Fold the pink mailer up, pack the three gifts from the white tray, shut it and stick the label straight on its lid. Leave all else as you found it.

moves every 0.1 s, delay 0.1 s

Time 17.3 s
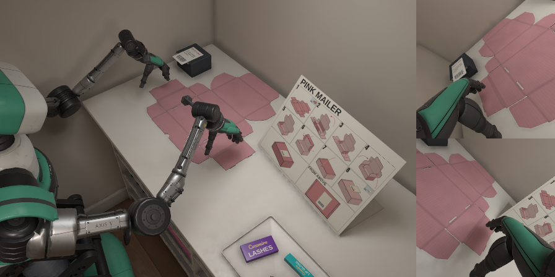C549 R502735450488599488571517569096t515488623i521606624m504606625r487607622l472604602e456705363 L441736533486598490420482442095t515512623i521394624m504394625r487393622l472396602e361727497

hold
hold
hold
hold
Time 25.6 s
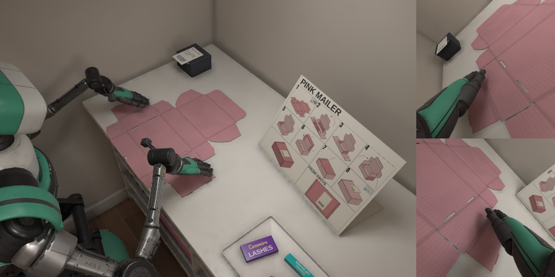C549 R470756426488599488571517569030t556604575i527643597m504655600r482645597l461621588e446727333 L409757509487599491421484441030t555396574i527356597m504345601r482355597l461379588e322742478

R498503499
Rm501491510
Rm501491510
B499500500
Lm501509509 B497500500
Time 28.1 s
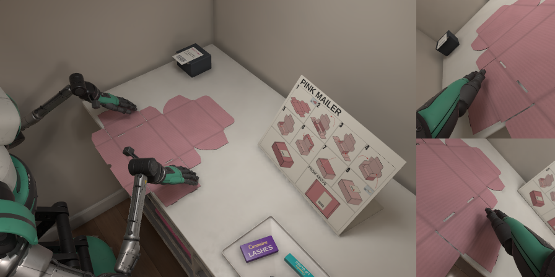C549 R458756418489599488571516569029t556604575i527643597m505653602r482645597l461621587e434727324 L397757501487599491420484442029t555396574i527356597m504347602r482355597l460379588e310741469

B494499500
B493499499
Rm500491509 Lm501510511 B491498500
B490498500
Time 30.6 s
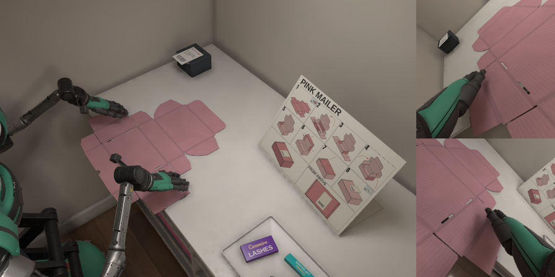C549 R450755412491599490571513569027t556604575i527643597m505648609r482645597l460621588e426728318 L389756495489599493420487442026t555396574i527356597m505353607r482355597l460378587e302742463

R501489501498500503500m500499499 Lm500505505
R501483501498500503500m500500498 Lm499504504
R499476500m500506493 Lm499503503
R495473500m499507493
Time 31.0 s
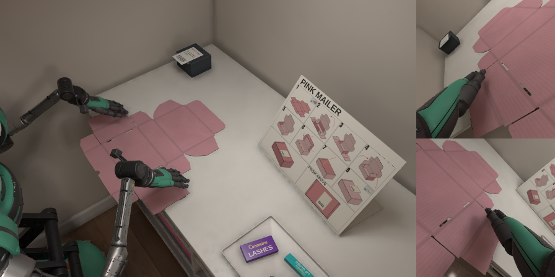C549 R451749412488599488571517568026t556604575i527643597m505647607r482645597l460621588e428725320 L389756495489599492420487442026t555396574i527356597m504353608r482355597l460378587e302742463

R487474498 Lm500502503
R481477496m500503498 Lm500501502
R480484495 Lm500500501
R485492497 Lm500497497
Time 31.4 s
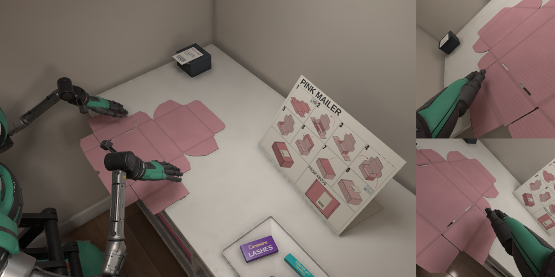C549 R445740410488599489571517569029t556604575i527643597m504653602r482645597l460621588e429724321 L389756495489599492420486442027t555396574i527356597m504352608r482355597l460378587e302742463

R492498499 Lm500497497
R497500500 L500503500m500497496
hold
Lm500501501
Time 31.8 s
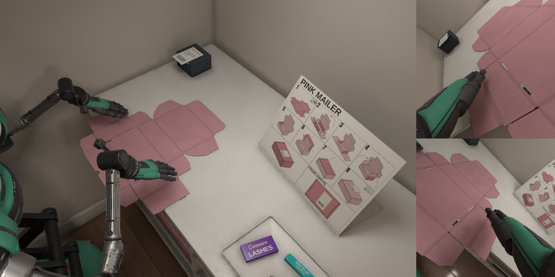C549 R442739410488599488571517569029t556604575i527643597m505653602r482645597l460621588e429724321 L389757495488599492420485442029t555396574i527356597m504347603r482355597l460378587e302742463

Lm499500500
L502501499499500501500m500500501
L504502497
L506502495499500502500m501500500
L508502494498500502500
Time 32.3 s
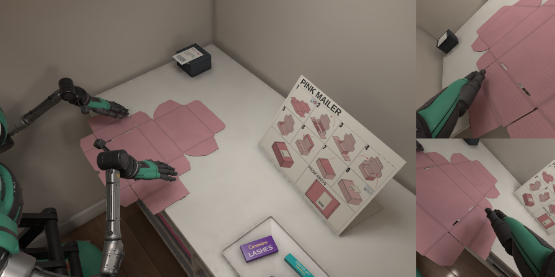C549 R442739410488599488571517569029t556604575i527643597m505653602r482645597l460621588e429724321 L390757494488599491420485442030t555396574i527356597m504345601r482355597l460378587e303742463

L509502492
L509502491m501501501
L510502488499501502500m502502503
L511502486m502503504
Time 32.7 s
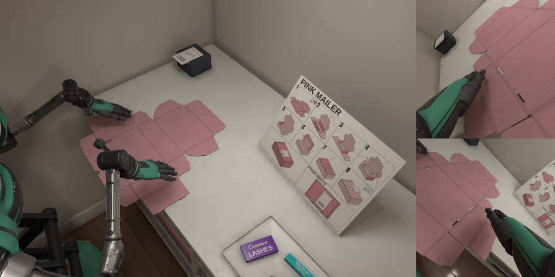C549 R442739410488599488571517569029t556604575i527643597m505653602r482645597l460621588e429724321 L393757491487599490420483442031t555396574i527356597m503344599r482355597l460378587e306742464

L512502484
L512503482
L513503480498500501500m503504505
L513502480m503505505
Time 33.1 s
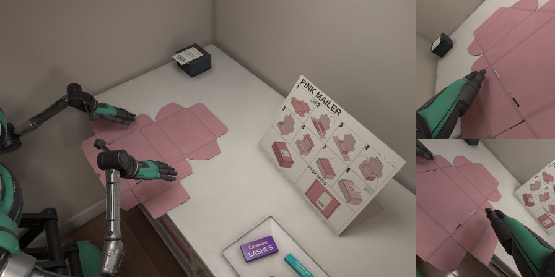C549 R442739410488599488571517569029t556604575i527643597m505653602r482645597l460621588e429724321 L399757484486599491421483442031t555396574i526356596m503343598r482355597l460378587e311743465

L514502480i501501501
L514503480m504506506
L514503480i501501501m504507507
L513503480i500501501
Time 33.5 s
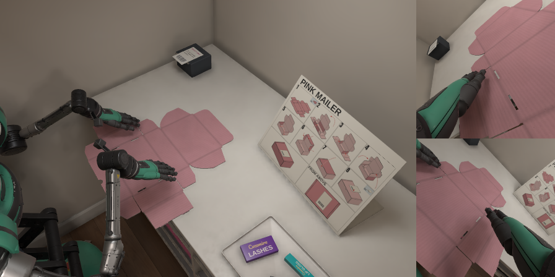C549 R442739410488599488571517569029t556604575i527643597m505653602r482645597l460621588e429724321 L404757477487599490421483441031t555396574i527356596m503344598r482355597l460378587e315744464

L513503480m504509509
L513503480i500501501m504510510
L513503481
L511504482
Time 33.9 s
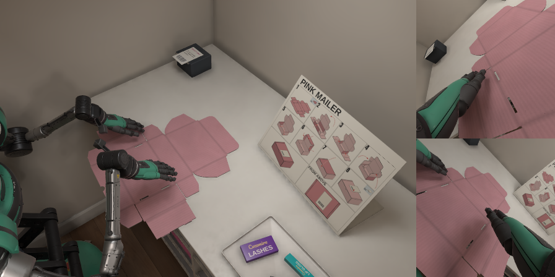C549 R442739410488599488571517569029t556604575i527643597m505653602r482645597l460621588e429724321 L409757470487599491421484441029t555396574i527357597m503346600r482355597l460378586e321745463

L508504486m505508508l500499498
L506504491i500499499
L503503495m505508509l500498497
L501503497l499498497
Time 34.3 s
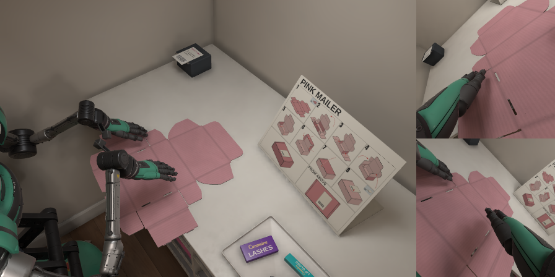C549 R442739410488599488571517569029t556604575i527643597m505653602r482645597l460621588e429724321 L413757465487599491421485441029t555396574i527357597m503347601r482355597l461379587e325746462

Lm505507508
Lm506508509
Lm506507508
R502500500
R508503499500501500500 Lm506506507
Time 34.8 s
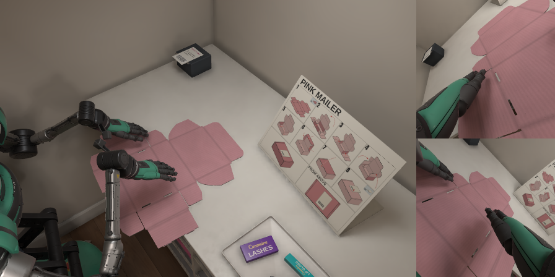C549 R442739410488599488571517569029t556604575i527643597m505653602r482645597l460621588e429724321 L413756464488599491421485441029t555396574i527356596m504347603r482355597l460379587e325746462

R517506497500503500500
R530511495500504501500 Lm506505506
R539515494500505501500 Lm505509509
R541519494500506500500 Lm505510510
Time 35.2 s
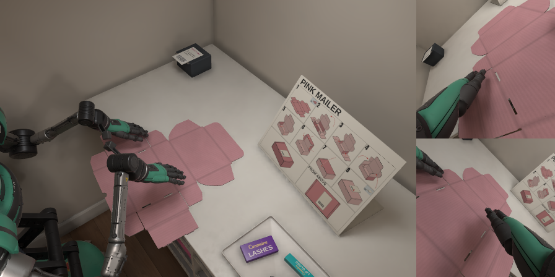C549 R450742408486598488573518566029t556604575i527643597m505653602r482645597l460621588e429724320 L413756464488599491421485441029t555396574i527356596m505346602r482355597l460379587e325746462

R537522495500505499500 Lm504506506
R527523497500503499500
R516522498 Lm504504503
R507518501 Lm504504503
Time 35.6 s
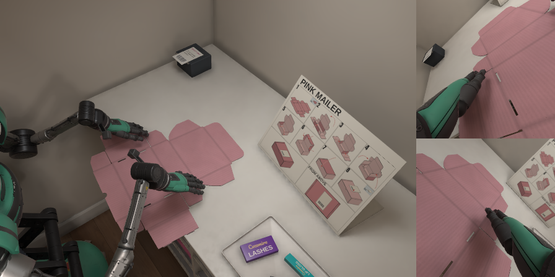C549 R464751407486598489577518561029t556604575i527643597m505653602r482645597l460621588e429724318 L413756464488599491421485441028t555396574i527356596m505349605r482355597l460379587e325746462

R501514504 Lm504504502
R499508507
R501504507500499500500 Lm504505502
R505501508500498500500m500500499
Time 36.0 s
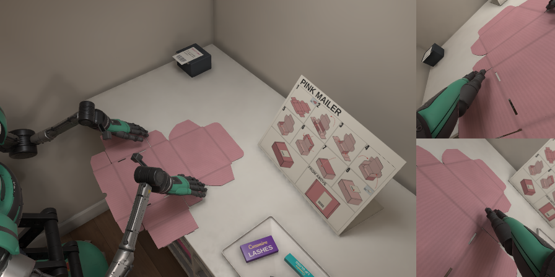C549 R464756408487599489577517561030t556604575i527643597m504654602r482645597l460621588e428726319 L413756464487599491421485441029t555396574i527356596m505347601r482355597l460379587e325746462

R508501508500496501500
R510501508500496501500m501500500 Lm503505506
R511500508500496500500 Lm503501502
R511500507500496500500m501499502 Lm503506507
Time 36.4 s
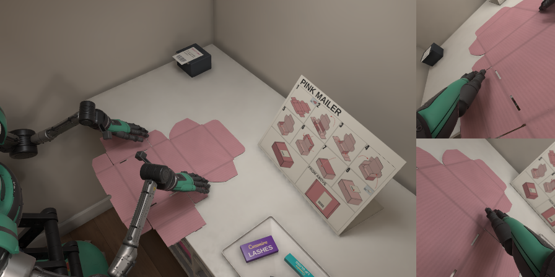C549 R468756411487598489574517565030t556604575i527643597m504654601r482645597l460621587e429725322 L413757464487599491421484441029t555396574i527356596m505346600r482355597l460378587e326746462

R511500506500496500500m501499501
R510501505500496500500 Lm502507508
R508501504
R504501503m501500500 Lm502504505
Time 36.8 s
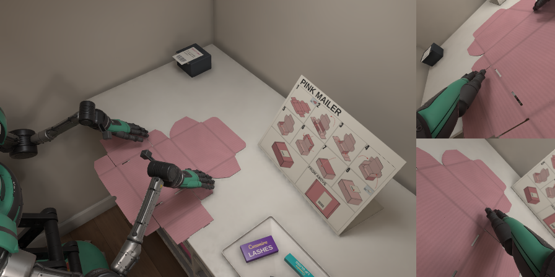C549 R472756414488599488571517569029t556604575i527643597m504653602r482645597l460621587e430723325 L413757464487599491421484441030t555396574i527356596m505346600r482355597l460378587e326746462

R502501502499499501500 Lm502505506
hold
Rm501499501 Lm502506507
Lm502506508
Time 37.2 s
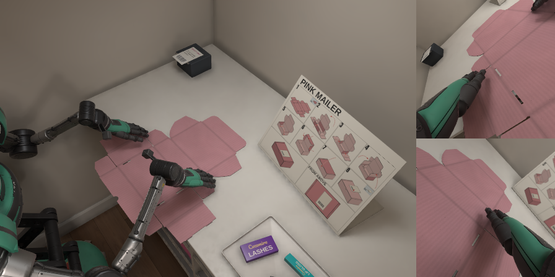C549 R473756414488598488570517569030t556604575i527643597m504654601r482645597l460621587e430723326 L413756464487599491420484441030t555396574i527356596m505346601r482355597l460378587e326746462

Lm502508509l500498497
R501500500m502499502
R501498501 L501502501m502506506
R502493502 L501498501m502507507
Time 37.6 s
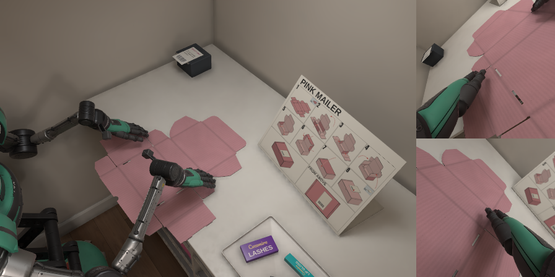C549 R473755414488598488570518569030t556604575i527643597m505654602r482645597l460621587e431723326 L413756464487599491420485441029t555396574i527356596m505347603r482355597l460378587e326746462

R503485503500500500500m501500500e506491502 L502490501
R502478502m499500500 L502482502498502502500
R497477498501497499500m499500499 L503477505498503500500m500503503
R491480494503494499500 L504478508499505499500m499496496
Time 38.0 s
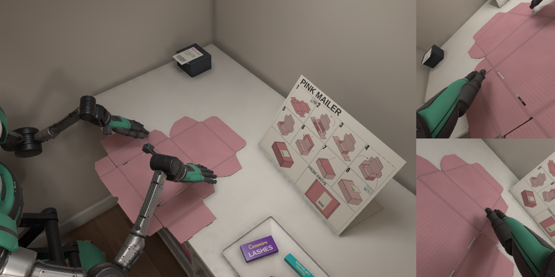C549 R473748415488599488569517570029t556604575i527643597m505653603r482645597l460621587e433719327 L414750465486598489419482444026t555396574i527356596m506353609r482355597l461378587e330745464

R484490489504490498500 L507486513500508496500m498494494
R477498486506486498500 L511495519501511493500m499494494
R473504484507483497500 L512503524501514492500
R472506483507482497500 L513506526502515491500
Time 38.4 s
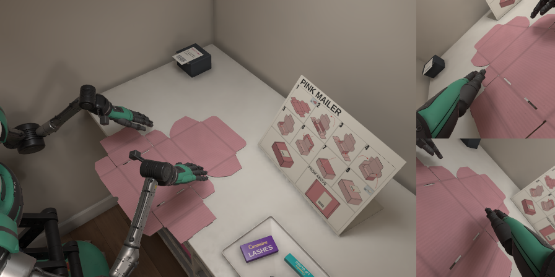C549 R465746410494600494556508583029t556604575i527643597m505653602r482645597l460621587e430722315 L419747472492599492411489456029t555396574i527356596m505347602r482355597l461378587e330743467

R472507483507482497500 L513507527502516490500
R473507484507482497500 L513508527501516490500
R473507483507482497500 L513508527501516490500
R473507483507482497500 L514508527502516490500
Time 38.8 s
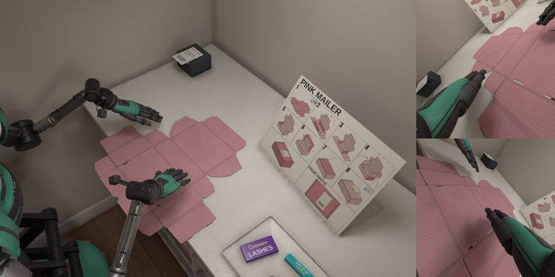C549 R455748404499600503536498593029t556604575i527643597m505653602r482645597l460621587e425724304 L424750482502600494403500475029t555396574i527356596m505347602r482355597l461378587e326742468

R473507483508481497500 L514508527502516489500
R473507483508481497500 L514508528502516489500
R473508483507482497500 L513508528501515490500
R473508483507482497500 L513508527501515490500
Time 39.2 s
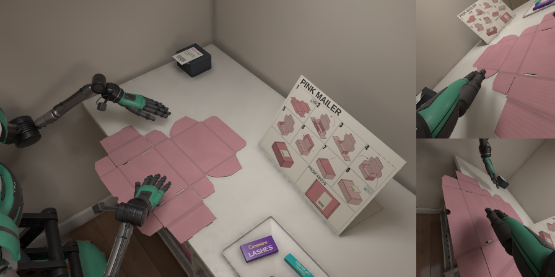C549 R444751397502599514510486598029t556604575i527643597m505653602r482645597l460621587e418723290 L430753493515599494401515499029t555396574i527356596m505347602r482355597l461378587e326740471

R473508483507482498500 L514508527502515490500
R474507483507482498500 L514508527502515490500
R474507484507483498500 L513508527502515491500
R477506486506485498500 L511507524501513492500
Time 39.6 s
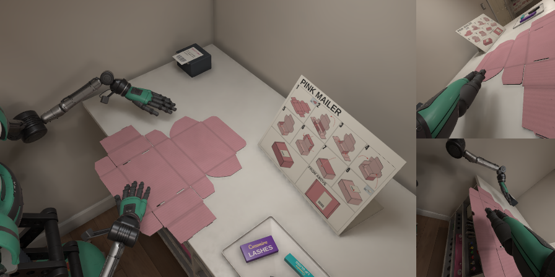C549 R432754390502596526482475595029t556604575i527643597m505653602r482645597l460621587e410716276 L437757505527596490407529523029t555396574i527356596m505347602r482355597l460378587e333736475

R483505489504489498500 L509505518501510494500
R489503493503493499500 L506503511501506496500
hold
R499500499500499500500
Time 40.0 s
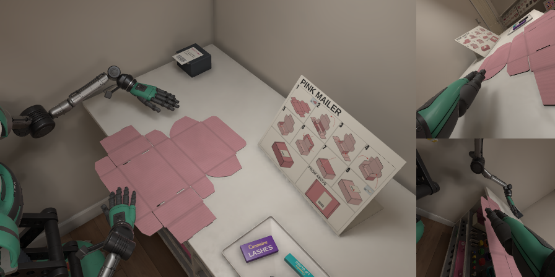C549 R427755387501595531471470591029t556604575i527643597m505653602r482645597l460621587e408713272 L440759510532594488412534533029t555396574i527356596m505347602r482355597l460378587e339733477

hold
hold
R500507499 L500502500
R501516498500499500500 L500505500500500499500l500499498
R502525498 L501510500l499498497
